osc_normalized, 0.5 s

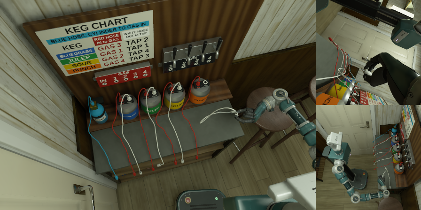R 513 -99 1004, 24 92 -31, -97 26 3, 11, tips 16 35 124, 24 60 125, 6 61 124, -10 43 56, -22 42 51. Base. Camera 100 344 2057, 42 -2 -91, -5 -100 0

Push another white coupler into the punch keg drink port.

[0.012, 0.003, 0.525, 0.040, -0.097, -0.031, 1.00, 0.000, 0.000, 0.000, 0.000, 0.000, 0.000, 0.000, 0.000, 0.000, 0.000, 0.000, 0.000, 0.000, 0.000, 0.000, 0.000, 0.000, 0.000]
